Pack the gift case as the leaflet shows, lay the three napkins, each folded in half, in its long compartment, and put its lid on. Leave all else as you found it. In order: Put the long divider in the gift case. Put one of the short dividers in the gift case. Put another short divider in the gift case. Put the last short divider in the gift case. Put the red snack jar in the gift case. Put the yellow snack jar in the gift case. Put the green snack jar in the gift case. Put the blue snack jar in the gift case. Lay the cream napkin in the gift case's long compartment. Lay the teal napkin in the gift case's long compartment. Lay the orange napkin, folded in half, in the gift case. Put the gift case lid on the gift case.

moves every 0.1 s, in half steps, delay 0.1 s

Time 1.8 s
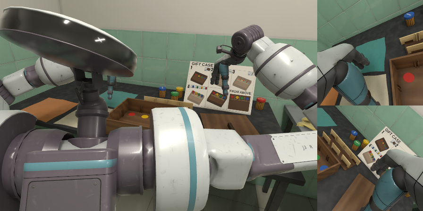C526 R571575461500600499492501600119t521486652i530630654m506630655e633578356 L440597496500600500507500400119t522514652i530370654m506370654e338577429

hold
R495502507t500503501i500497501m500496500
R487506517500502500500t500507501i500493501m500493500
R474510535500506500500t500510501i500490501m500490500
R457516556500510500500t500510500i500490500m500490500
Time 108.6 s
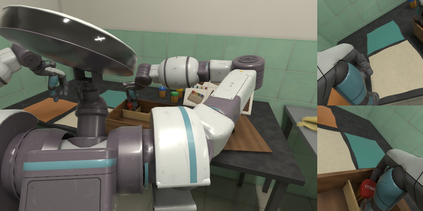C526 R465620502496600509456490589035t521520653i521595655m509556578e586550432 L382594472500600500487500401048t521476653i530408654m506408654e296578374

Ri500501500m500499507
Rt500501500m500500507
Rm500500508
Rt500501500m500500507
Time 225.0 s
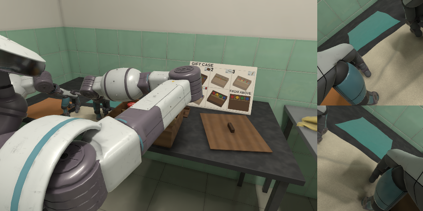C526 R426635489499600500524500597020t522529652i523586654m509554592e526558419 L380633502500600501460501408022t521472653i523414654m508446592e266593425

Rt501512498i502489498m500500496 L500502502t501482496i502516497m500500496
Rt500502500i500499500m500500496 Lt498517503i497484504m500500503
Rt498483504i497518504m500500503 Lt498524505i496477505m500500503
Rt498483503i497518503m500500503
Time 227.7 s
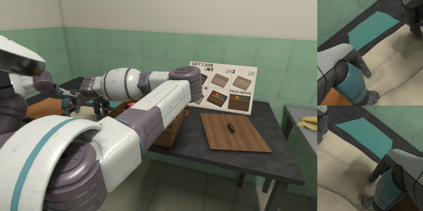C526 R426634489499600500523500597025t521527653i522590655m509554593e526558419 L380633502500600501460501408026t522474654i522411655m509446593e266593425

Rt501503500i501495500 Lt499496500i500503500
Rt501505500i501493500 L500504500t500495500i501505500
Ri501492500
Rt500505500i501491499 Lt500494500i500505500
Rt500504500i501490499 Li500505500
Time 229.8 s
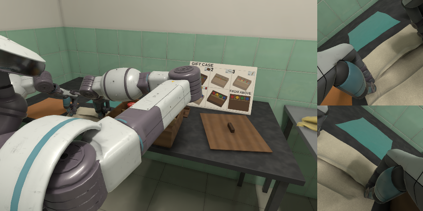C526 R426634489500600500523500597000t521546654i525565655m509554592e525558419 L380633502500600501460501408000t522453654i525435655m509446593e266593425

Ri501490497m500500496 Lt501491497i502511496m500501496
Rm500500496 Lm500501496
Rm500500496 Lm500500496
Rm500500496 Lt500489497m500500496
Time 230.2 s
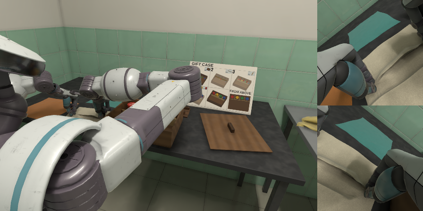C526 R426634489500600500523500597000t521547654i525565655m509554587e525558420 L380633502500600501460501408000t522455654i525437655m509446589e266593425

Rm500500496 Lm500500496
Rm500500496 Lm500500496
R500504502 L500504500m500500496
R500502502m500501498 L500502500m500500496
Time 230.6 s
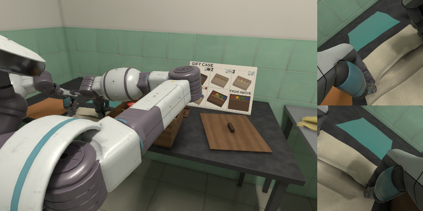C526 R426634489500600500523500597000t521547655i525565655m509554582e525558420 L380633502500600501460501408000t522455654i525438654m509446584e266593425

R500498502m500501498 L500498500m500499497
R500490502m500502498 L500492500m500499498
R500486500 L500486500m500498498
R500482500e503482495 L500482500
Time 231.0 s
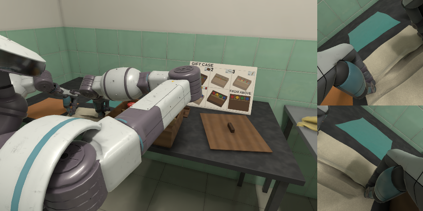C526 R426634489500600500523500597000t521547654i525565655m509555579e525558419 L380632502500600501460501408000t520455654i526442653m509445580e266593425

R500482500 L500482500
R500482500 L498484500
R500486500 L498486500
R500488500 L500488500t502494499i499495502m500501502
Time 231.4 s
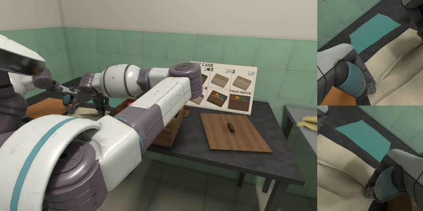C526 R426630489500600500523500597000t521547654i525565655m509556578e525555419 L380629502500600501460501408000t520455654i526442653m509444578e267592425

R500492500 L502492500m500502506
L500496500m500502509
Lt502497499i500497501m500501508
Lm500500506
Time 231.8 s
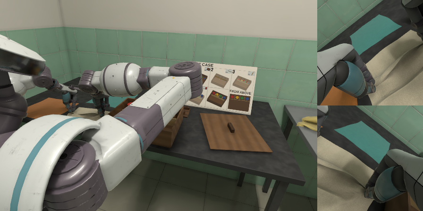C526 R426628489500600500523500597000t521547654i525565655m509556578e525554419 L380627502500600501460501408000t520453654i525437655m509446584e267591425

Lt502496499i499500500m500500504
Lt501495499i500503499m500500502
Lt501495499m500500499
Lm500500498
Lm500500498
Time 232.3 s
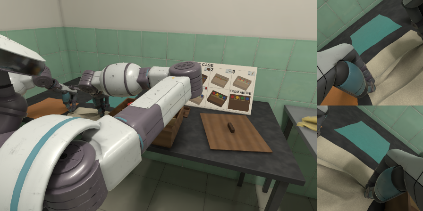C526 R426628489500600500523500597000t521547654i525565655m509556578e525554419 L380627502500600501460501408000t520451654i525435655m509446590e267591425

R500498500 Lt501504500i499494501m500499500
R500496500 L502498500t501516500i498483501m500500503
R500492500 Lt501522500i497476500m500500504
R500490500 L502496500i498481499
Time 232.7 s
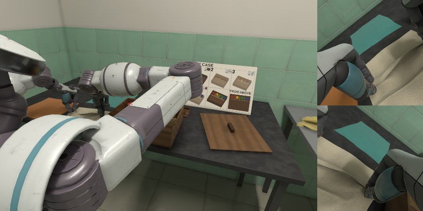C526 R426628489500600500523500597000t521547654i525565655m509556578e526554419 L380626502500600501460501408005t521461654i524425656m509446591e267591425

R500490500 L502496500
R500490500 L502496500
R502490500 L502496500
R502490500 Lt500501500
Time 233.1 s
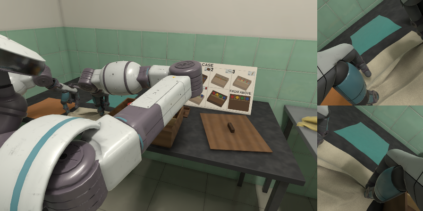C526 R426626489500600500523500597000t521547654i525565655m509556578e526553418 L380626502500600501460501408026t521474653i522410655m509446593e267591426

R500490500 L500496500
R500490500 L500496500
R500490500 L502496500
R500490500 L502498500
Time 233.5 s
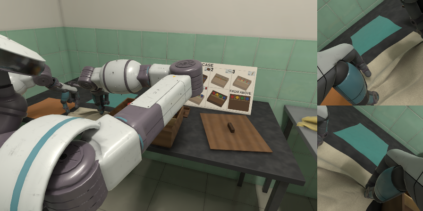C526 R426624489500600500523500597000t521547654i525565655m509556578e526553418 L380625502500600501460501408026t521474653i522410655m509446593e267591426

R500490500 L502498500
R500492500 L502496500
R500494500
R500496500
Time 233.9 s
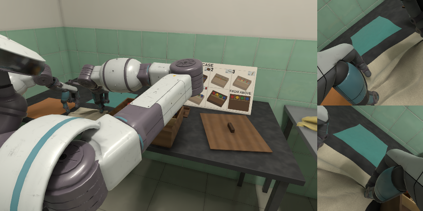C526 R426622489500600500523500597000t521547654i525565655m509556578e526552418 L381624502500600501460501408026t521474653i522410655m509446593e267591426

L500500500
R500498500
hold
hold
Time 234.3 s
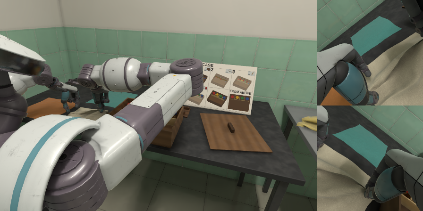C526 R426621489500600500523500597000t521547654i525565655m509556578e526551418 L381624502500600501460501408026t521474653i522410655m509446593e268591426

hold
L502502500t500504500i499496500
L506504501t500507500i499493500
L508506501
L506508499
L504512499
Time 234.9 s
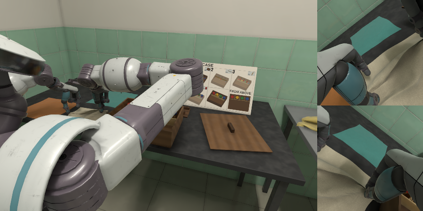C526 R426621489500600500523500597000t521547654i525565655m509556578e526551418 L382625502500600501460501408035t521480653i521404655m509446593e268591427

L502516500
L502520500
L500522500
L500522500
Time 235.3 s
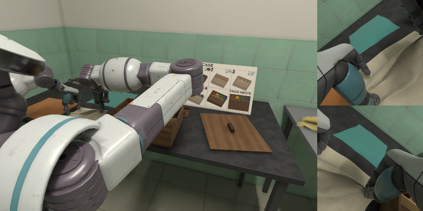C526 R426621489500600500523500597000t521547654i525565655m509556578e526551418 L382628502500600501460501408036t521481653i521403655m509446593e268592427

L500520500
L500518500
L500512500
L500510500
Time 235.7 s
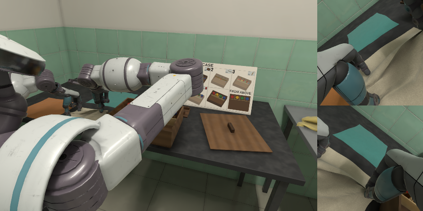C526 R426621489500600500523500597000t521547654i525565655m509556578e526551418 L382632502500600501460501408036t521481653i521403655m509446593e268594426

L500506500
L500506500
hold
hold
Lt500494500i500504500
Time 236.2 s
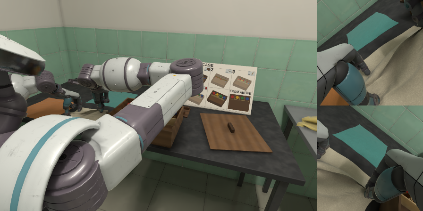C526 R426621489500600500523500597000t521547654i525565655m509556578e526551418 L382633502500600501460501408036t521481653i521403655m509446593e268594426

Lt500493500i500506500
Li501506500
Lt501494500i501506500
Lt501494500i501507500
hold
